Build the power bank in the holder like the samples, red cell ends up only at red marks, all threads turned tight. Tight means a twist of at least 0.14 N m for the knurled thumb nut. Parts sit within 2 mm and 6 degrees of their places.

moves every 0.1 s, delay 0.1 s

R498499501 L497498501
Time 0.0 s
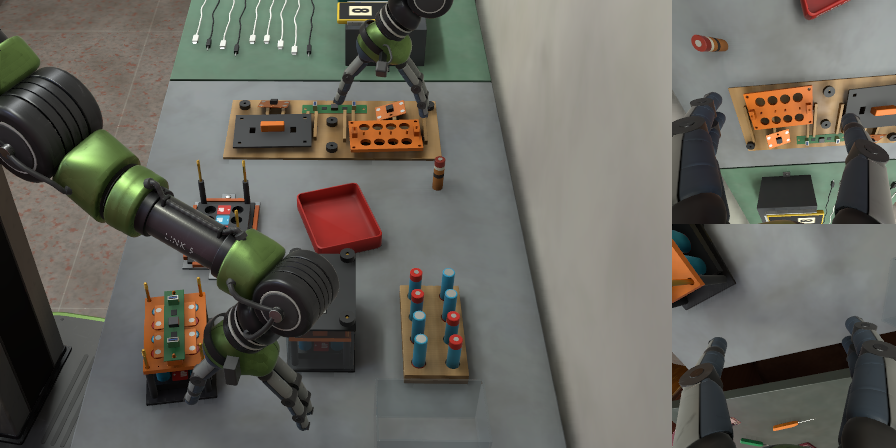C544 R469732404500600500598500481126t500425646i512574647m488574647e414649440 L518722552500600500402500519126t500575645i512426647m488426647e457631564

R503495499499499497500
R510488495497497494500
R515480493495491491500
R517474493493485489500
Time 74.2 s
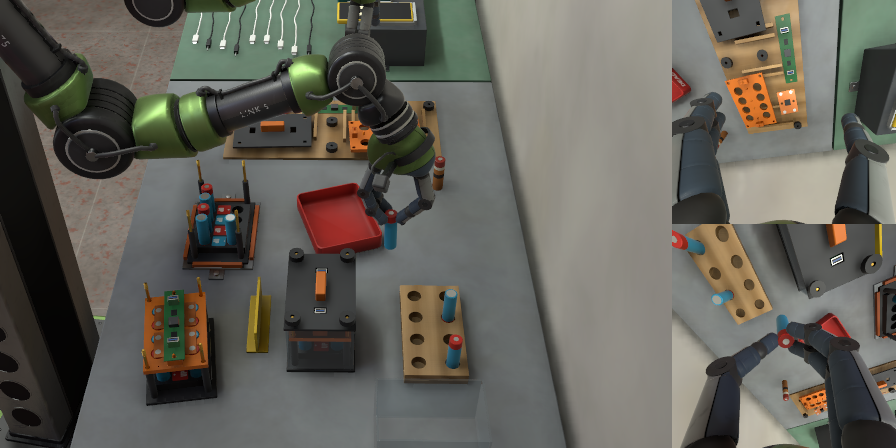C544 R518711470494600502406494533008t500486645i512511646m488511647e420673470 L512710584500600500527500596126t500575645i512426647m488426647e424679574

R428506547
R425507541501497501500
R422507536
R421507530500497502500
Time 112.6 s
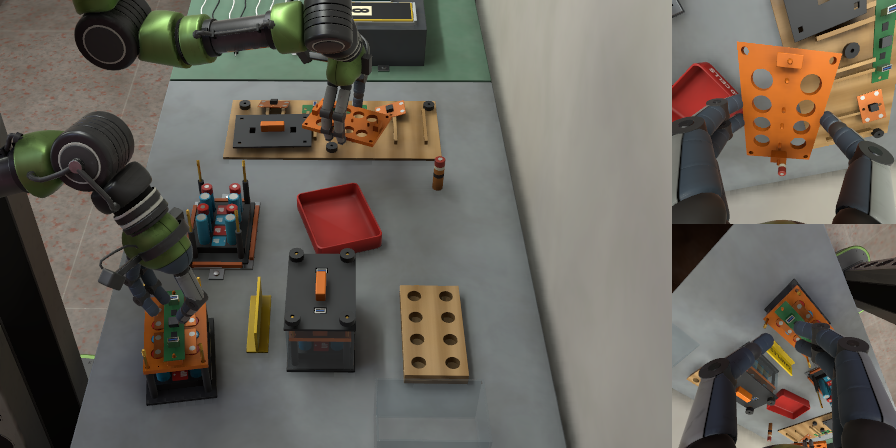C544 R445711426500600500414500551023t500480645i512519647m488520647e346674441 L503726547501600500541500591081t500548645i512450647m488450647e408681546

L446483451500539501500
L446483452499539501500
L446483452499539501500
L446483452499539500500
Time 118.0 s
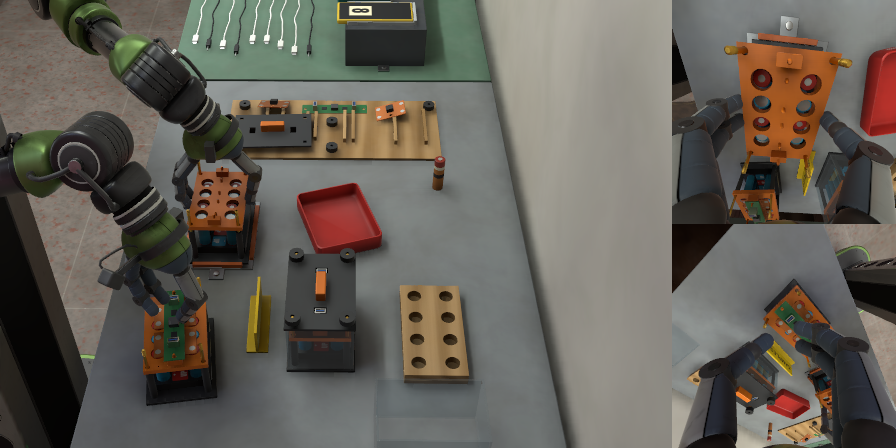C544 R445711426500600500414500551023t500480645i512519647m488520647e346674441 L451732503499600499600501498080t500548645i512450647m488450647e384676573

L500506500
hold
L500501500t500485500
hold
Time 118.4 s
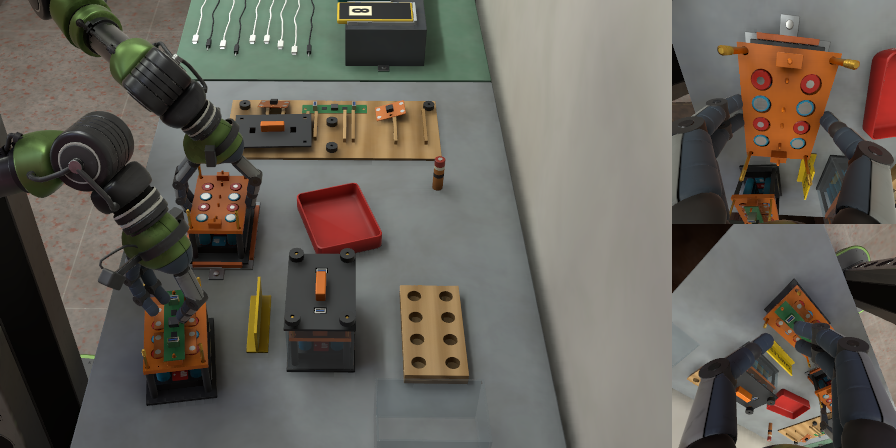C544 R445711426500600500414500551023t500480645i512519647m488520647e346674441 L451734503499600499600501498081t500548645i512450647m488450647e384676573

Lt500485499i500513500m500513500
hold
Lt500484499i500514500m500514500
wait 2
Lt500487500i500512500m500512500
Lt500497502i500503502m500503502
Lt500511503i500494502m500492502
Lt500520502i500480501m500479501
Lt500524499i500477499m500481500
Lt500516498
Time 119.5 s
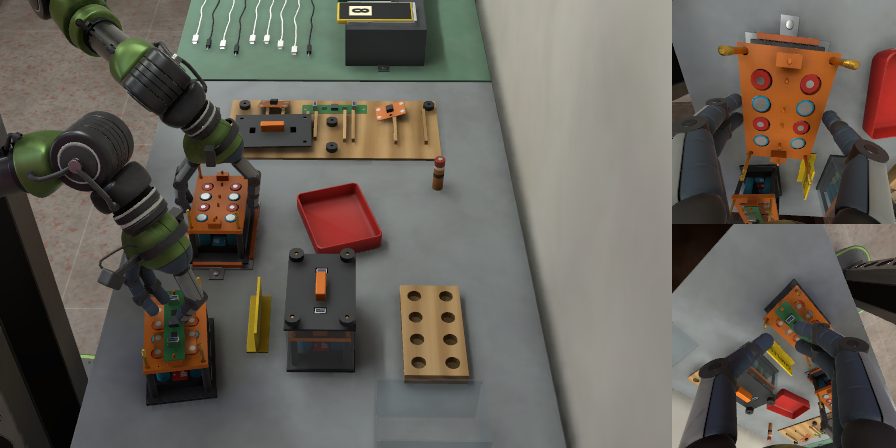C544 R445711426500600500414500551023t500480645i512519647m488520647e346674441 L451734503499600499600501498097t500557648i512444649m488442649e384676573

Lt500510497m500493498
Li500498499
hold
L499494501500499500500t500501500
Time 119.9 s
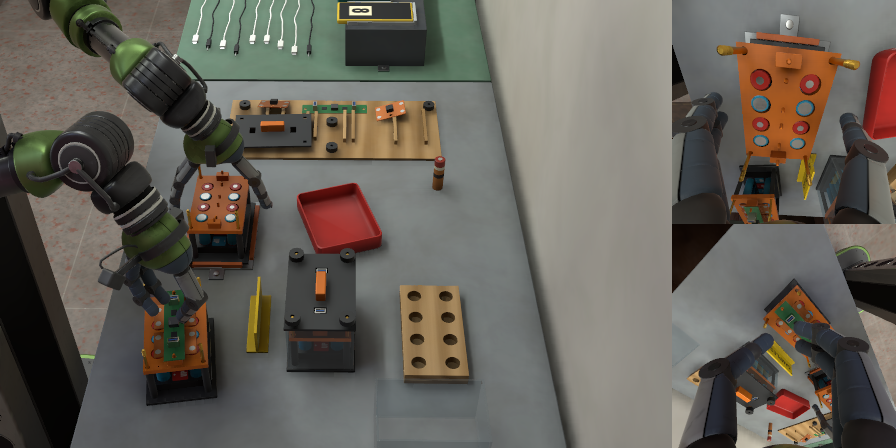C544 R445711426500600500414500551023t500480645i512519647m488520647e346674441 L451734503499600499600501498126t500574646i512426647m488428647e384676573

L500483501500497500500
L500473505500490500500
L501467510499479500500
L502470517498467500500t500491500i500509500m500508500
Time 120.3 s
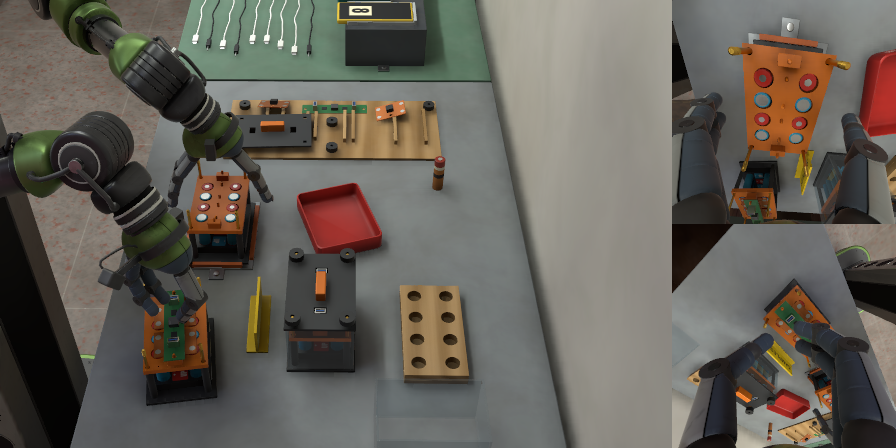C544 R445711426500600500414500551023t500480645i512519647m488520647e346674441 L452730503499600499600501502126t500575646i512426647m488426647e384676573

L504478522498456499500t500488500i500512500m500512500
L504488526498448498500i500512500m500511500
L504496528498444498500t500490499i500511499m500511499
L506501528498442497500t500489500i500511500m500511500
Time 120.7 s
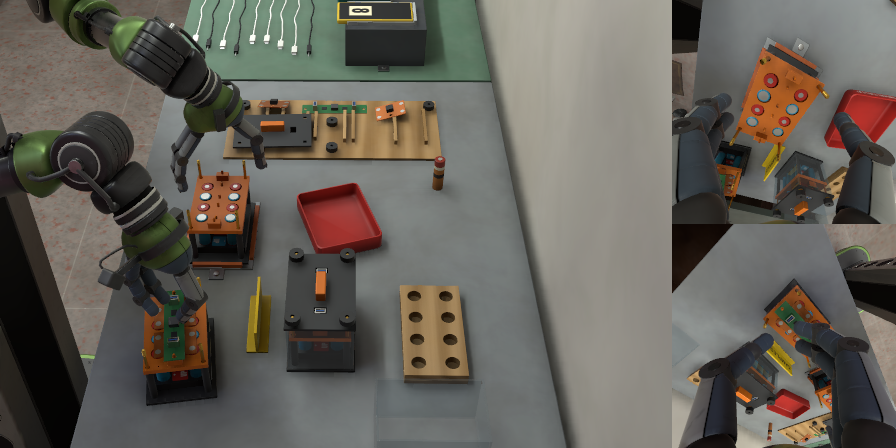C544 R445711426500600500414500551023t500480645i512519647m488520647e346674441 L453722509500600496591501542110t500565646i512437647m488437647e384676571

L509505527497442496500t500489500i500511500m500511500
L517507524495442493500t500488500i500512500m500512500
L528508520492444489500t500489499i500512496m500512497
L537508518489445486500t500489495i500512492m500512493
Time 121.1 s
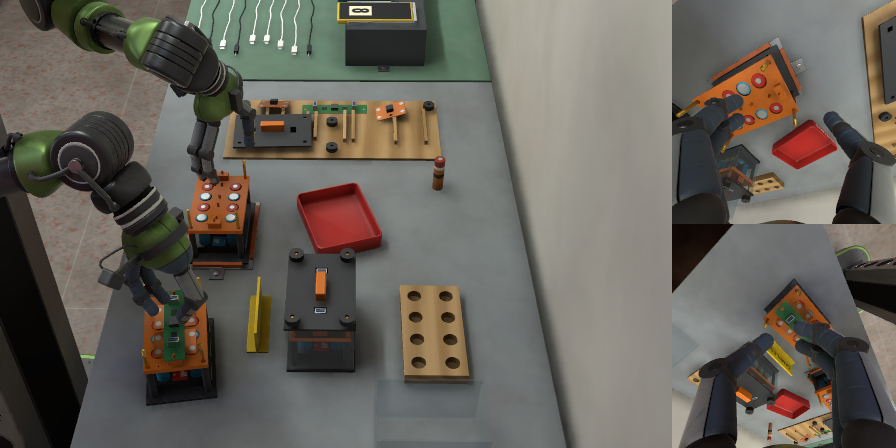C544 R445711426500600500414500551023t500480645i512519647m488520647e346674441 L456723517507600494548501588086t500553646i512450647m488449647e384677566

L544508517486446484500t500488489i500511489m500513487
L545509519485446484500t500493492i500505493m500505493
L544509521484445485500t500495493i500504493m500504493
L541510524483445486500t500498498i500500499m500499500
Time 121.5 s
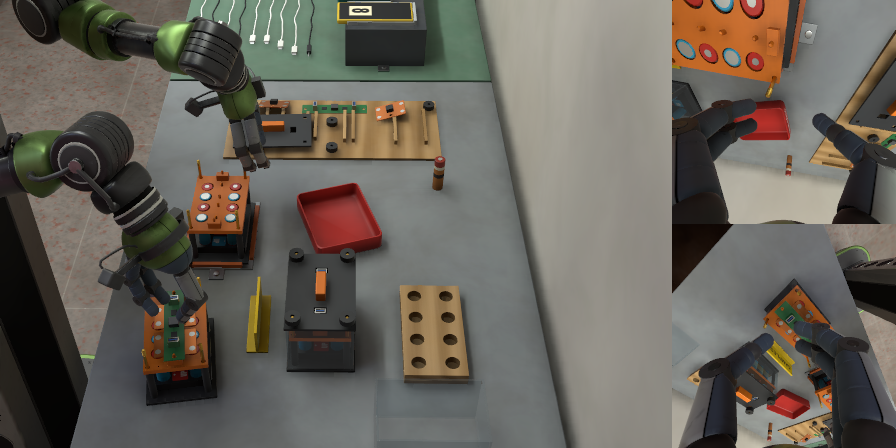C544 R445711426500600500414500551023t500480645i512519647m488520647e346674441 L469726522527596491491512599056t500538638i512464637m488465636e385679559

L537510527483445488500t500496500i500503500m500503499
L532510530483444490500t500498496i500501498m500501498
L527510531483444492500t500497499i500503499m500503499
L522510532483444494500t500494498i500505498m500504499
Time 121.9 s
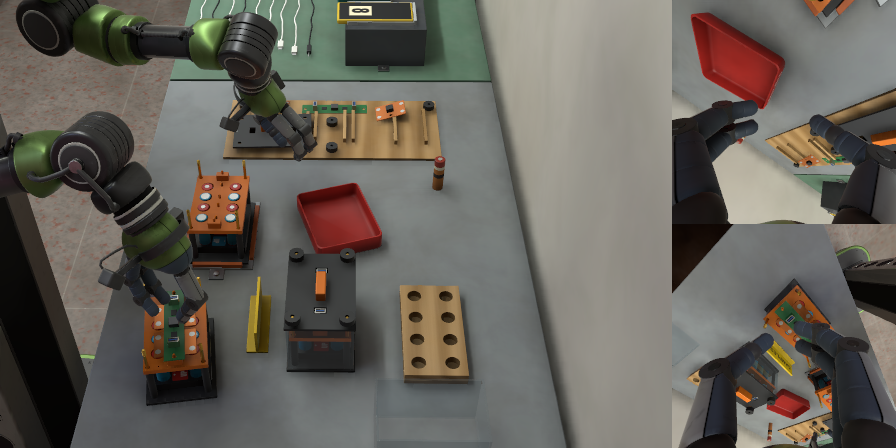C544 R445711426500600500414500551023t500480645i512519647m488520647e346674441 L482729530544589495440534573052t500535635i512466635m488466635e388680553

L518510533483444496500t500501500i500499500m500499500
L512511534483443498500t500502498i500498499m500499499
L508511534483443500500m500498499
L503511534483443502500
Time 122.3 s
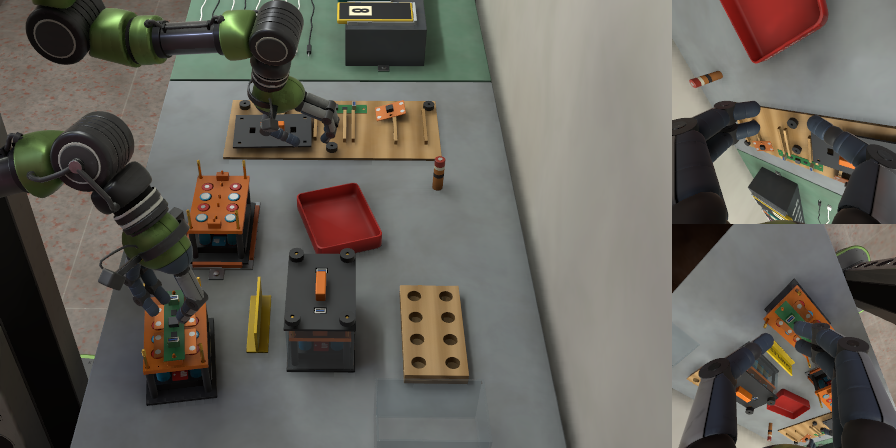C544 R445711426500600500414500551023t500480645i512519647m488520647e346674441 L489733541548587507413546518049t500534633i512468634m488467634e392681549

L499510534484444504500
L495509534484444506500
L490509533484444508500
L487508533484444510500
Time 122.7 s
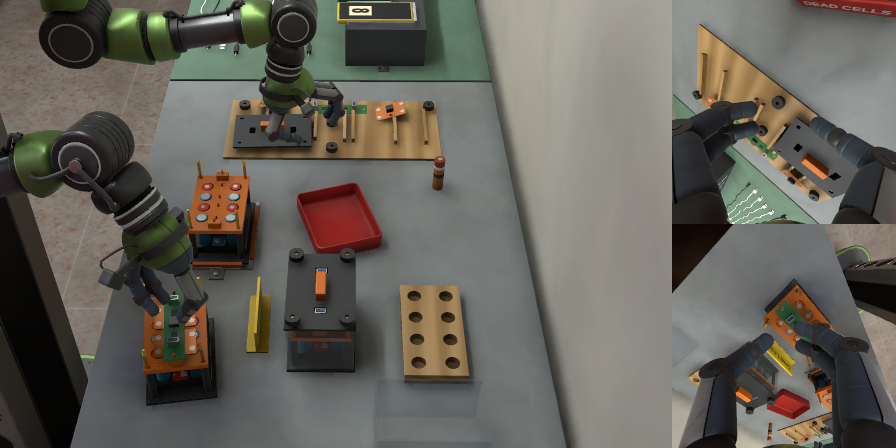C544 R445711426500600500414500551023t500480645i512519647m488520647e346674441 L489736552537591518420541457052t500535632i512466633m488467633e396681547

L483507532484444512500
L479505532484445514500
L476504532484446516500
L471502531484446517500
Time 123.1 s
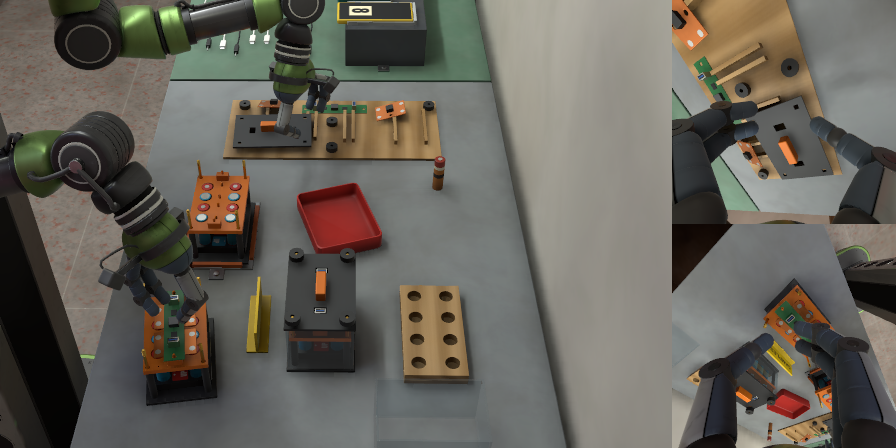C544 R445711426500600500414500551023t500480645i512519647m488520647e346674441 L484739562514598517458522412052t500535632i512466633m488467633e400681546

L468501530484446518500
L466499528485446519500
L465499527485447519500
L469500527487446516500
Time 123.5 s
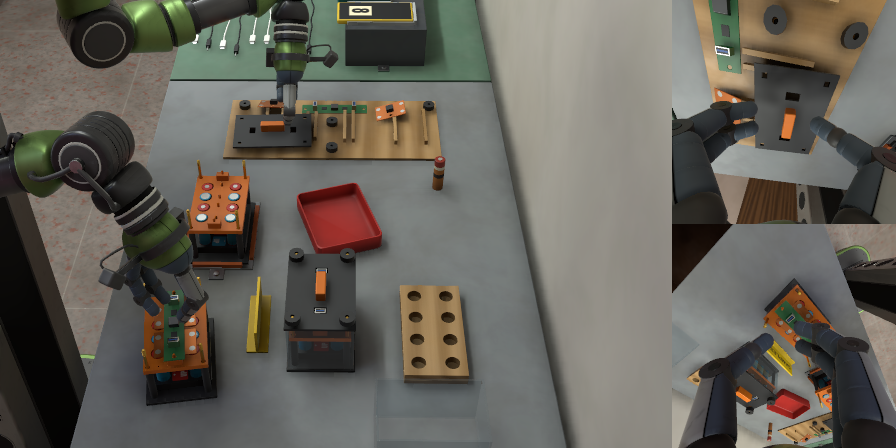C544 R445711426500600500414500551023t500480645i512519647m488520647e346674441 L476740570492600503506503400052t500535632i512466633m488467633e403681547

L478502528489445511500
L488504528493444507500
L495505528495445504500
L499505526497449503500
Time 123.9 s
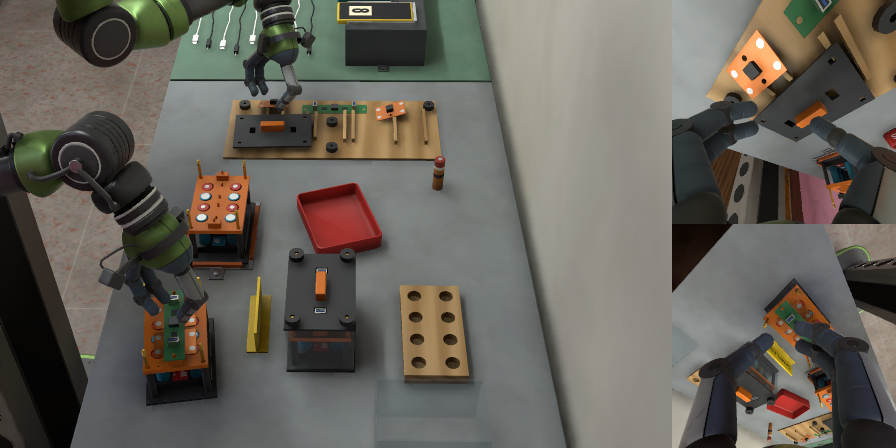C544 R445711426500600500414500551023t500480645i512519647m488520647e346674441 L467740580482596477567495426052t500535632i512466633m488466633e403681547

L501505522497455501500
L501504519498462501500
L501504516499467500500
L501503512500475500500
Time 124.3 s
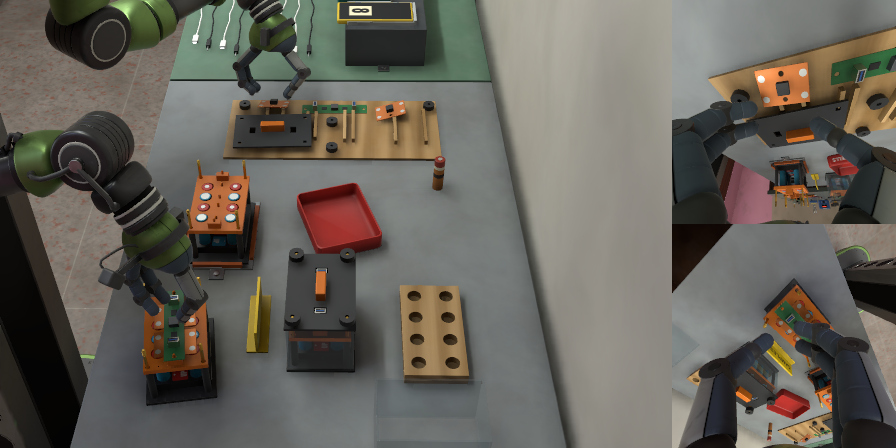C544 R445711426500600500414500551023t500480645i512519647m488520647e346674441 L467742587494594466595495469052t500535632i512466633m488467633e400681544

L500502507500484500500
hold
hold
hold
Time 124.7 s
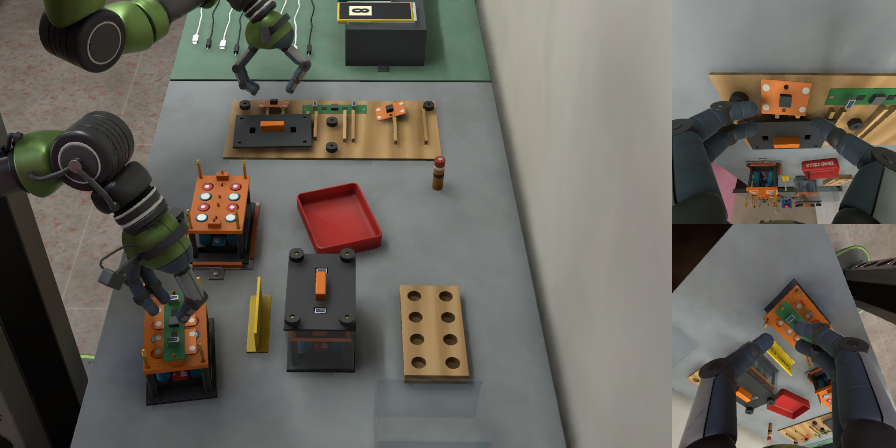C544 R445711426500600500414500551023t500480645i512519647m488520647e346674441 L468743590501594465600495491052t500535632i512466633m488466633e399681542

hold
L500499500
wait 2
L499508500
L499517500501500499500
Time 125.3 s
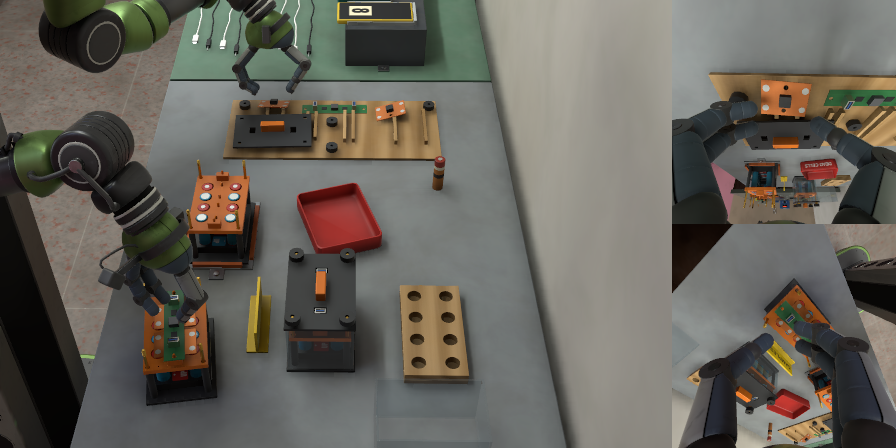C544 R445711426500600500414500551023t500480645i512519647m488520647e346674441 L468743590501594465600495492052t500535632i512466633m488466633e399681542

L499522500
L499520500
L500513500
L500507500
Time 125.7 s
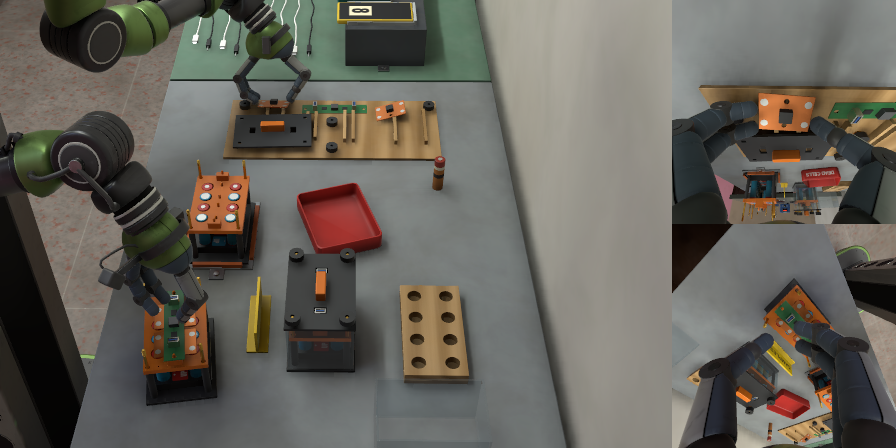C544 R445711426500600500414500551023t500480645i512519647m488520647e346674441 L468749590502594466600495492052t500535632i512466633m488466633e399681542

hold
hold
hold
Lt500495497i500506498m500505497
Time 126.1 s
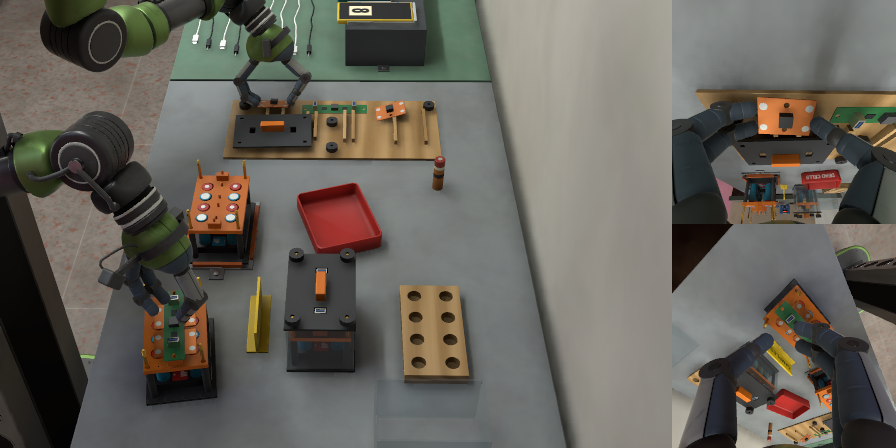C544 R445711426500600500414500551023t500480645i512519647m488520647e346674441 L468750590502594466600495492052t500535632i512466632m488466633e399681542

hold
Lt500495498
Lt500499499i500498500m500498500
Lt500497499i500500499m500502500
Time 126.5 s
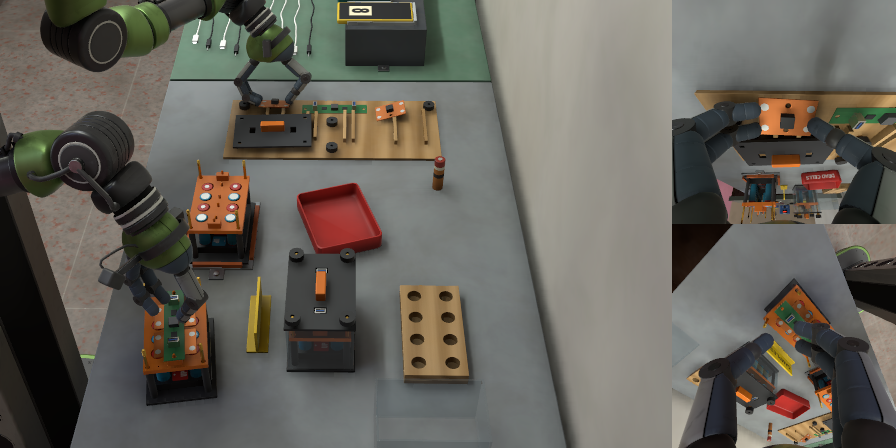C544 R445711426500600500414500551023t500480645i512519647m488520647e346674441 L468750591502594466600495492045t500532630i512470631m488470631e399681542

Lt500495498i500501499m500503499
Lm500504499
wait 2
L499498500
L499496500
L499489499
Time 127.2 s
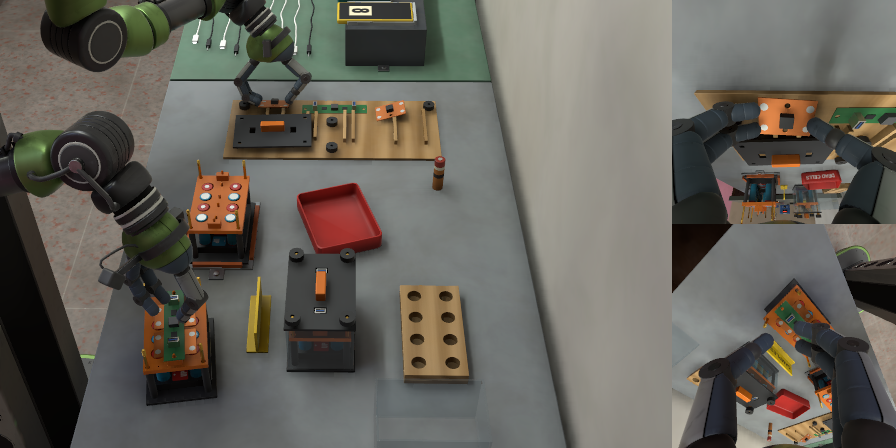C544 R445711426500600500414500551023t500480645i512519647m488520647e346674441 L468750590502594466600495492045t500532629i512469630m488470631e399681542

L499482498500503500500
L499474494500511500500
L498469489501521500500
L498470482502533500500
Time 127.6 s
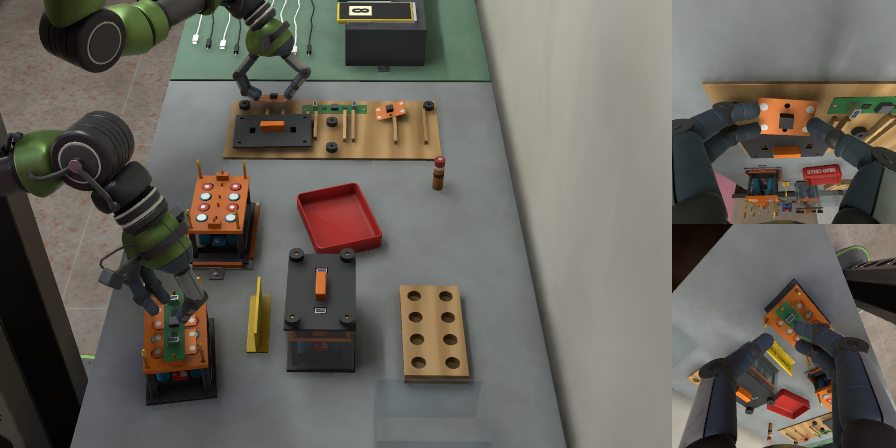C544 R445711426500600500414500551023t500480645i512519647m488520647e346674441 L468747590502594466599495490045t500531629i512469630m488469631e399681542

L497475477502542499500
L496481473502550499500
L497486471502554498500
L505491470505556495500
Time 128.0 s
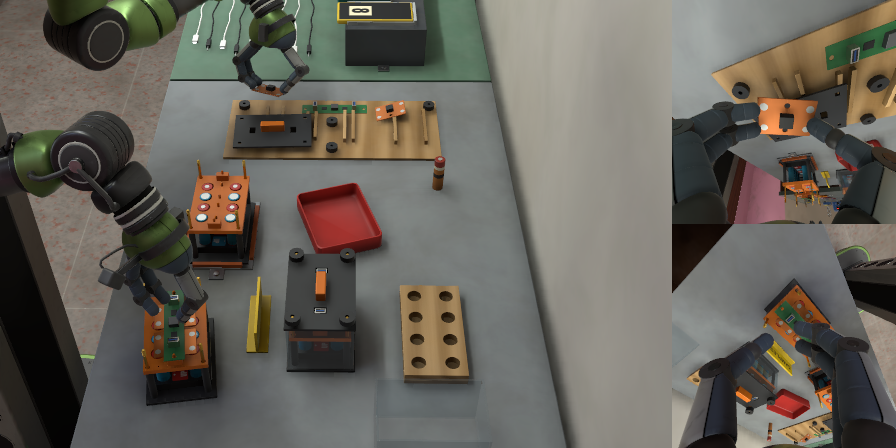C544 R445711426500600500414500551023t500480645i512519647m488520647e346674441 L467737584489595471586495450045t500531629i512469630m488469631e400681544

L515495469508555491500
L526498468511554487500
L533499468513553483500
L535499467515553481500
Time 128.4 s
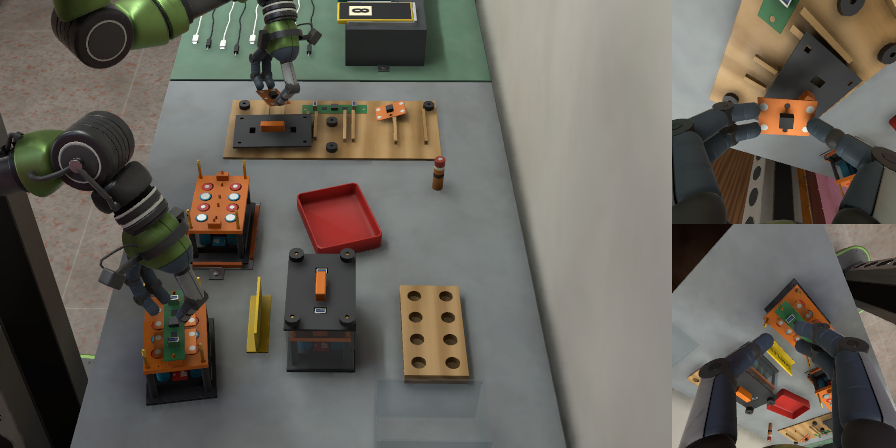C544 R445711426500600500414500551023t500480645i512519647m488520647e346674441 L470735575483598489542497409045t500531629i512469630m488469631e402681546

L534499466515553481500
L530498464516553482500
L527497463516553483500
L523495463516553484500
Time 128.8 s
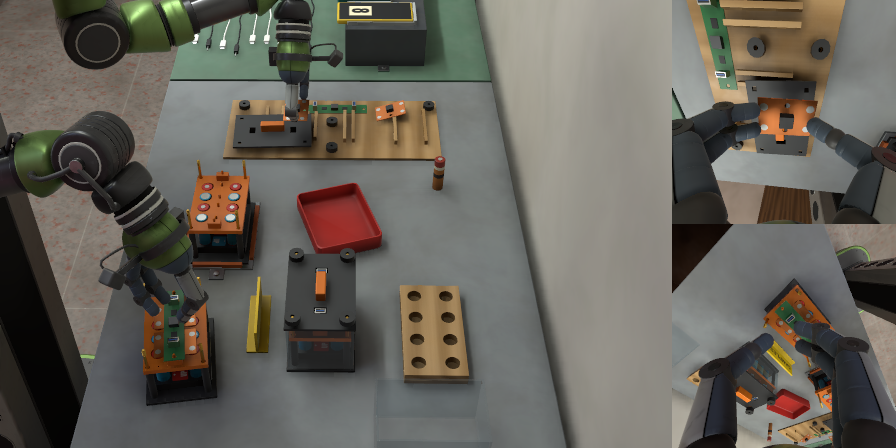C544 R445711426500600500414500551023t500480645i512519647m488520647e346674441 L481736565503599510486510402045t500531629i512469630m488469631e401681546

L519494463515554485500
L516492463515554486500
L513491464516554488500
L509490464516555489500t500496499i500502500m500505498
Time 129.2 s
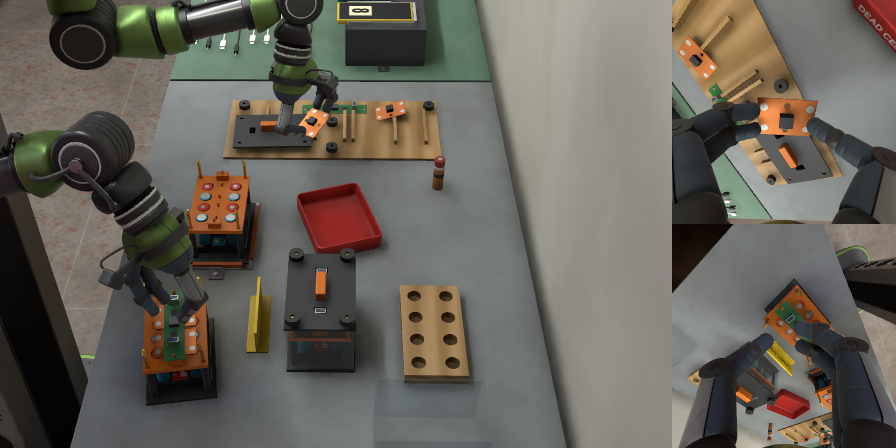C544 R445711426500600500414500551023t500480645i512519647m488520647e346674441 L489734553528594518438532429045t500531629i512469630m488469631e398681546

L505490464517555491500
L501489464517555493500
L497489465518555495500
L493488465519555497500
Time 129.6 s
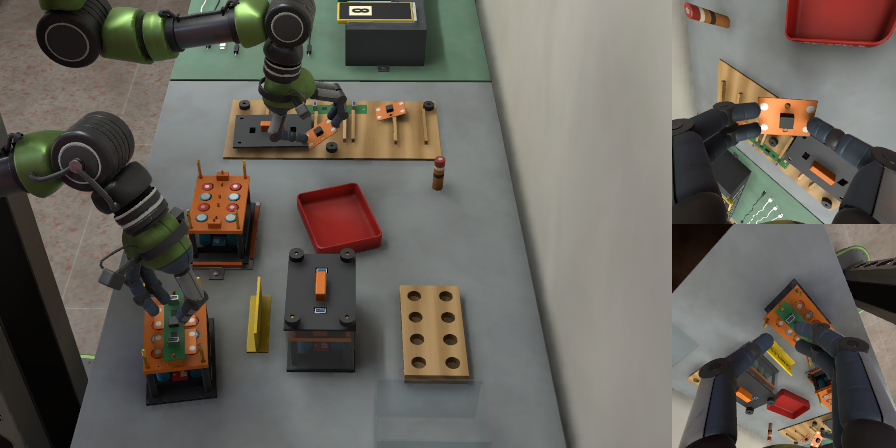C544 R445711426500600500414500551023t500480645i512519647m488520647e346674441 L492731542548587511415549482045t500532629i512469631m488470631e395681548

L489489466520555499500
L485488466520555501500
L480489467520554503500
L475489468521554505500
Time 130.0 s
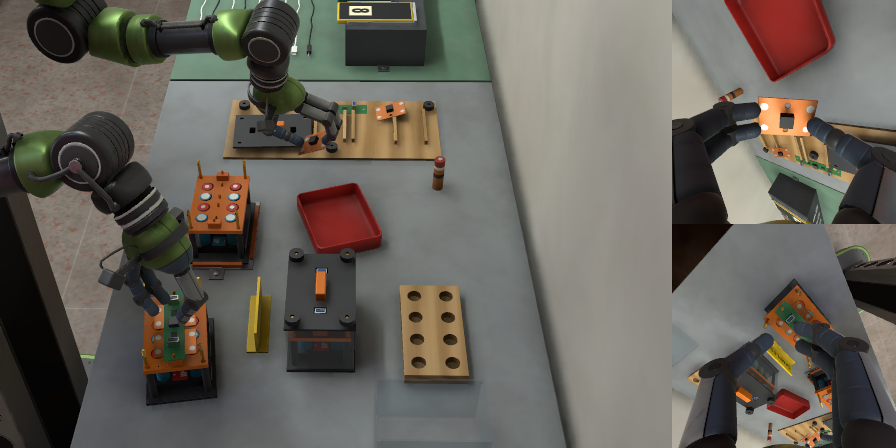C544 R445711426500600500414500551023t500480645i512519647m488520647e346674441 L489727530553585499424548543045t500532629i512469631m488470630e392681550

L471489470521554506500
L466490472521554508500
L462490474521553510500
L458490476521553511500
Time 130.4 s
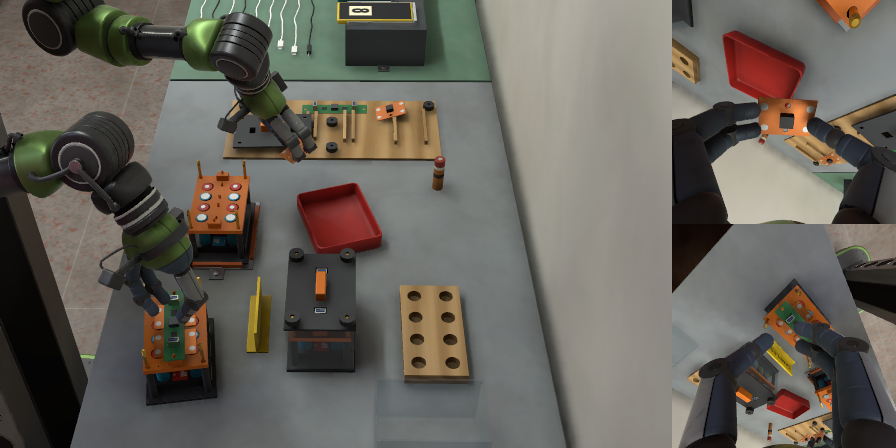C544 R445711426500600500414500551023t500480645i512519647m488520647e346674441 L481724520544589489462529588045t500532629i512469631m488470630e389680555

L455490479520553513500
L451491484520552515500
L451491487519552516500
L455492487517553516500
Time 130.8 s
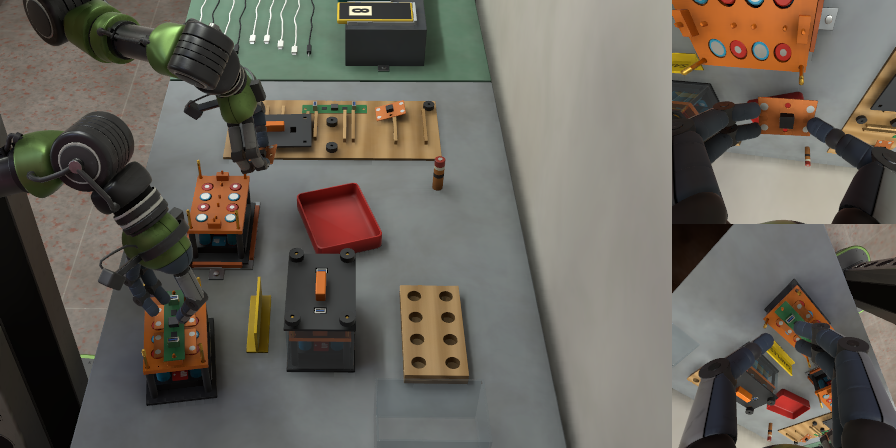C544 R445711426500600500414500551023t500480645i512519647m488520647e346674441 L469721514528595489508509599045t500532629i512469631m488470630e388679560

L462492484514554514500
L473493479510556510500
L483496475507557506500
L490500473504557503500
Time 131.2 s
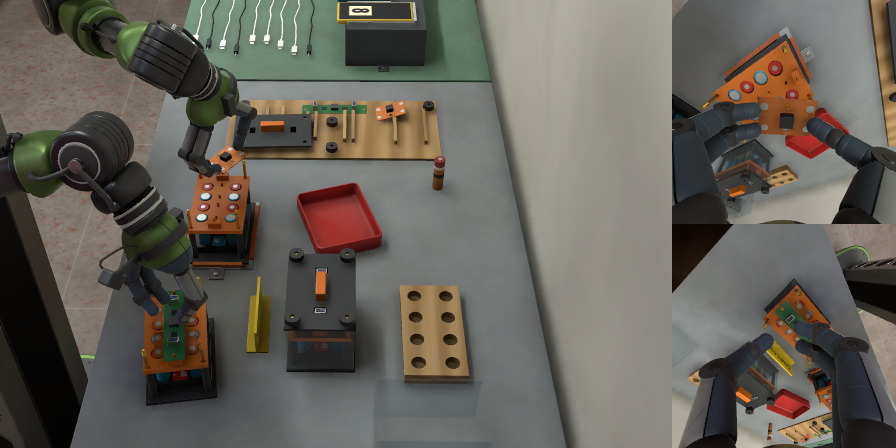C544 R445711426500600500414500551023t500480645i512519647m488520647e346674441 L453719508507600498567497574045t500532629i512469631m488470630e389678566

L493506473503554502500
L495516476502548501500
L496526479502540500500
L497531486501527500500
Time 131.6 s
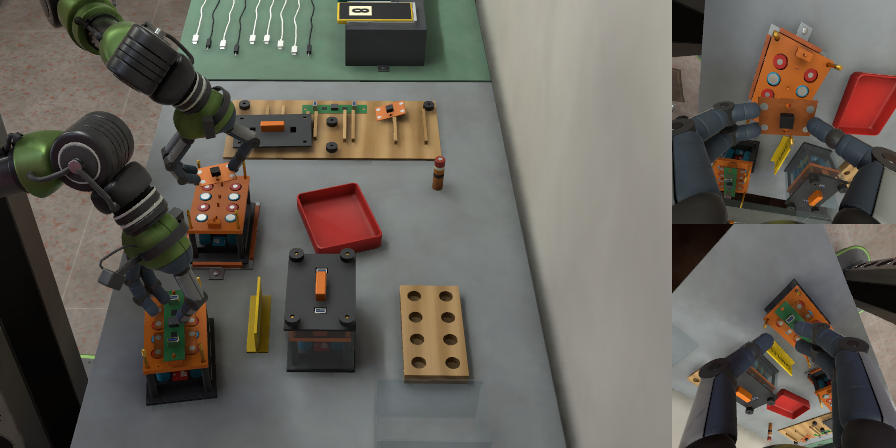C544 R445711426500600500414500551023t500480645i512519647m488520647e346674441 L451720500503600500597497523045t500532629i512469631m488470630e389678570

L498530492500516500500
L498522497
hold
L499505500
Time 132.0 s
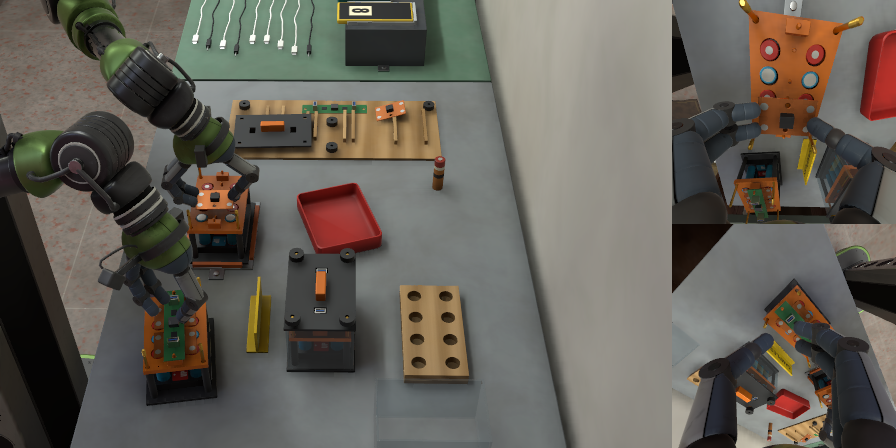C544 R445711426500600500414500551023t500480645i512519647m488520647e346674441 L450729496503600501600497499045t500532629i512469631m488470630e389677571

hold
hold
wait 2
L500502500501501501500
L501504499
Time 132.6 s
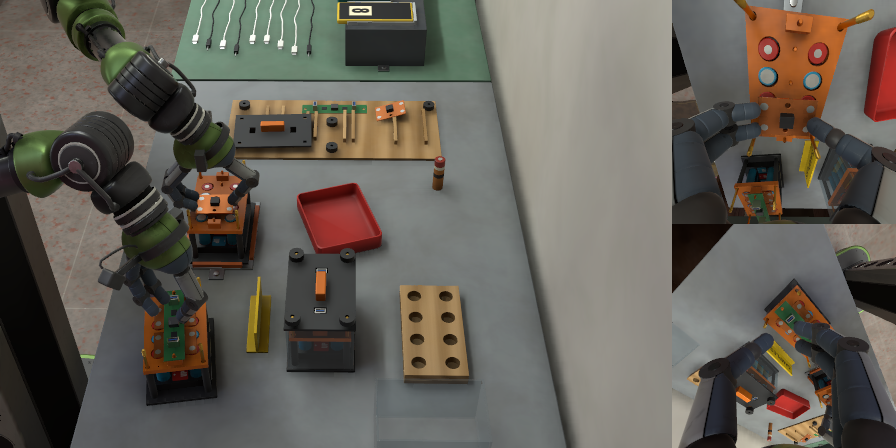C544 R445711426500600500414500551023t500480645i512519647m488520647e346674441 L450731496502600500600498498045t500532629i512469631m488470630e389677572

L501506499501502501500
L501507499
L500507500
L500506500
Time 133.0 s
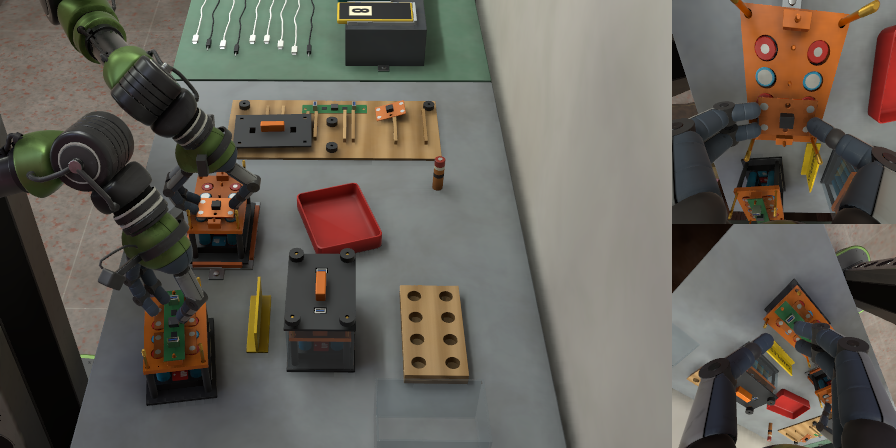C544 R445711426500600500414500551023t500480645i512519647m488520647e346674441 L450733496501600501600499496045t500532629i512469631m488470630e389677571

L500505500
hold
hold
hold
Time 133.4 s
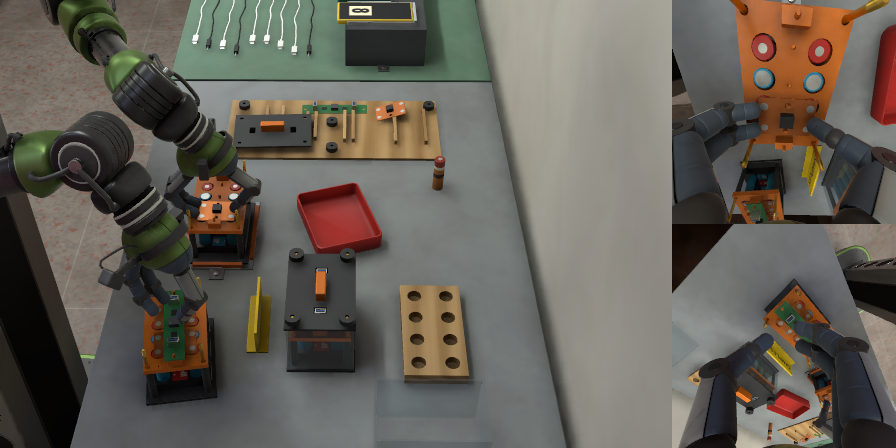C544 R445711426500600500414500551023t500480645i512519647m488520647e346674441 L450734496501600501600499496045t500532629i512469631m488470630e389677571

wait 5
Lt500498499i500501500m500502499
Lt500499500i500501500m500501500
Lt500502500i500498500m500498500
Lt500503502i500497502m500497502
hold
Lt500502502i500498502
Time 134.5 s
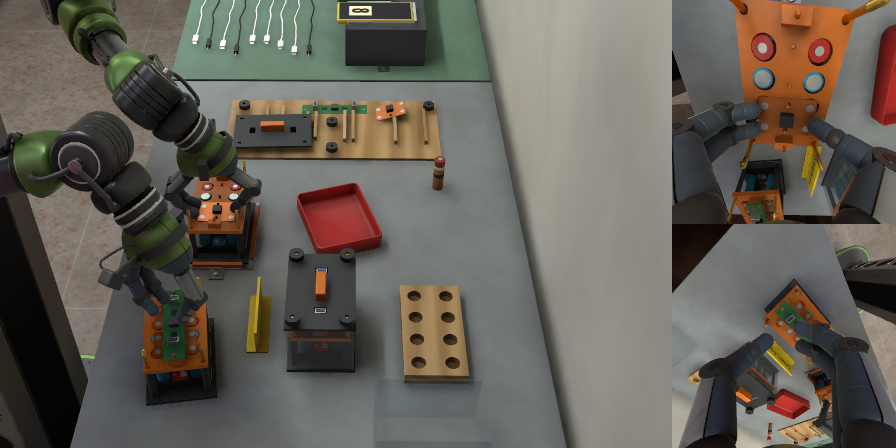C544 R445711426500600500414500551023t500480645i512519647m488520647e346674441 L450734496501600501600499496047t500533630i512468631m488469631e389677571

Lm500499501
Li500499501m500499501
hold
Lm500498501
Li500499501
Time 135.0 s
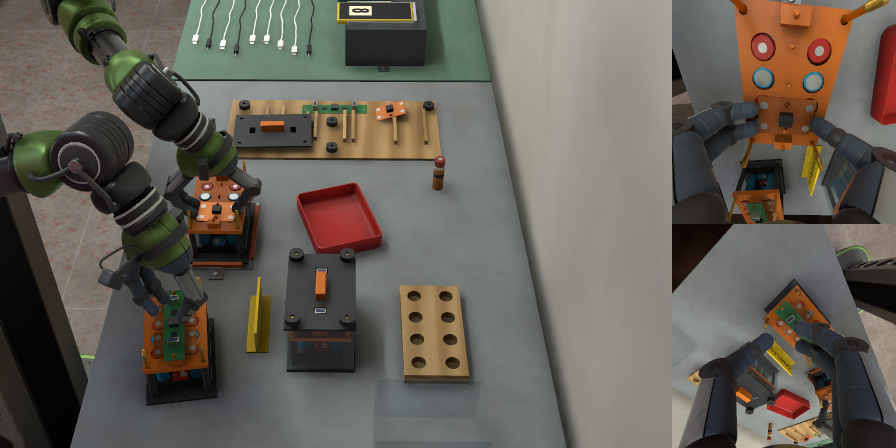C544 R445711426500600500414500551023t500480645i512519647m488520647e346674441 L450734496501600501600499496051t500535632i512467633m488467632e389677570

Lm500498501
L500495501500499500500
L502486503500497500500i500499501m500499501
L510480507500490500500
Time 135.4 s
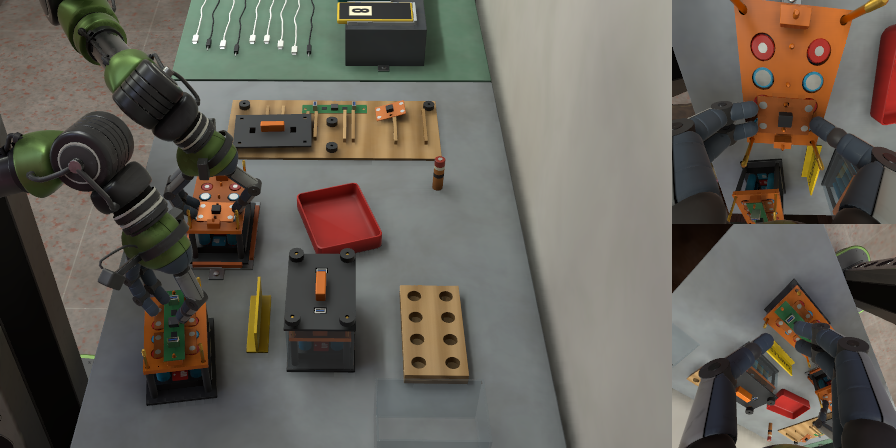C544 R445711426500600500414500551023t500480645i512519647m488520647e346674441 L450734496501600501600499496052t500535632i512466633m488466633e389677570

L522481513500481501500m500501500
L533489521500470502500t500491498i500509497m500509497
L542497527499462503500t500488498i500512497m500513497
L548503532499456504500t500489498
